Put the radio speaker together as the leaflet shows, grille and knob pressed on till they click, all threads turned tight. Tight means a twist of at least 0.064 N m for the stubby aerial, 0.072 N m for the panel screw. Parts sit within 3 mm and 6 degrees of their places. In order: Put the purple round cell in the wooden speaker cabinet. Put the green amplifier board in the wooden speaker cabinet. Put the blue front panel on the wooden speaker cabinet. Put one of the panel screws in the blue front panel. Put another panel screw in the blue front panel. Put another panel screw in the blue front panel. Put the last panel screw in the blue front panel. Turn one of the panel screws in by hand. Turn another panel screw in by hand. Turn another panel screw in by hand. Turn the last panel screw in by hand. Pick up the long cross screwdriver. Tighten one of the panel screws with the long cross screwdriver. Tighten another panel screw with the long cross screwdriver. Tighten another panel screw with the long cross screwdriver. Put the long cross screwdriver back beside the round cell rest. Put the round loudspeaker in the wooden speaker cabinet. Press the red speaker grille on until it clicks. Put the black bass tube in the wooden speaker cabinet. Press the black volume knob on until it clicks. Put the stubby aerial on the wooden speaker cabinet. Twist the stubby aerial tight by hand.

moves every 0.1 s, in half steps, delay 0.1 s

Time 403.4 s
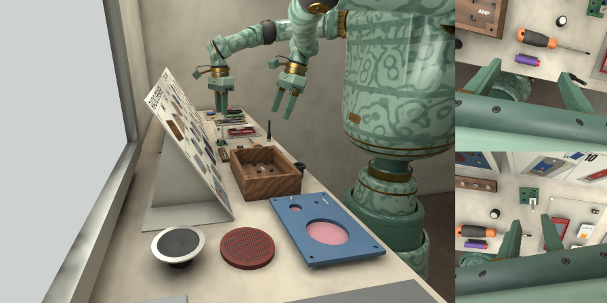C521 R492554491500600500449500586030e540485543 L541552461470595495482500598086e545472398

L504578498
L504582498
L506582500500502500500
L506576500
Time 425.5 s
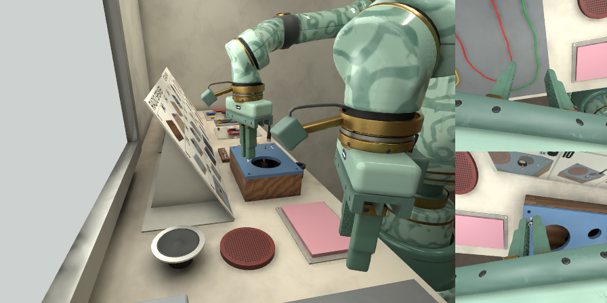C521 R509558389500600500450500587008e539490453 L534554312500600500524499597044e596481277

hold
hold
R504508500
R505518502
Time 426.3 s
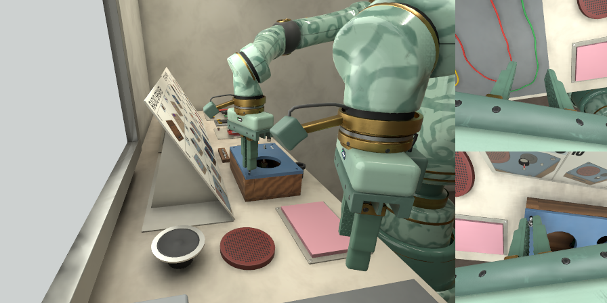C521 R509563389500600500450500587008e540493453 L534554312500600500524499597044e596481277

hold
hold
hold
R502504499
R500508500
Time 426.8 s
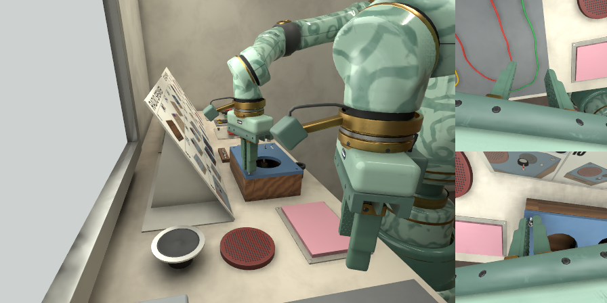C521 R509564389500600500450500587008e540494453 L534554312500600500524499597044e596481277

R500508500
R500504500500508500500
R500502500500546500500
R500500500500588500500
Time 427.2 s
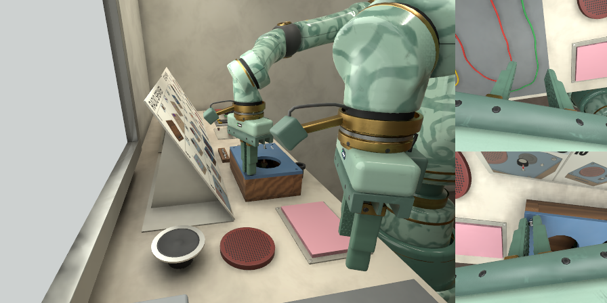C521 R509566389500600500452500588008e540495452 L534554312500600500524499597044e596481277

R500500500502606499500
R501500502502610499500e500478494
R501500502503610501500
R501500502503602501500
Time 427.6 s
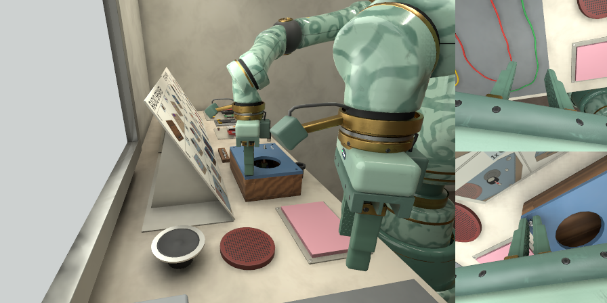C521 R509566389501600500523500597008e540491451 L534554312500600500524499597044e596481277

R501500502500564500500
R501500502500524500500
hold
hold
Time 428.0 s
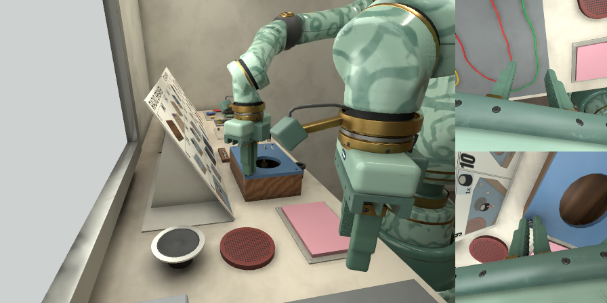C521 R509566389500600500567500574008e540489451 L534554312500600500524499597044e596481277

R501500502502498499510
hold
hold
hold
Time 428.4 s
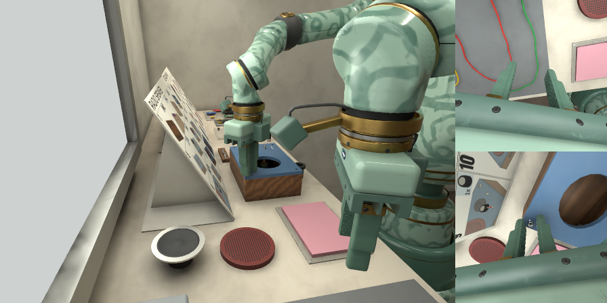C521 R509566389501600500566499575018e540489450 L534554312500600500524499597044e595481277

R501496502
R499478507498492501500
R497464519498484501500
R489468552500476500500
R479482586500470500500
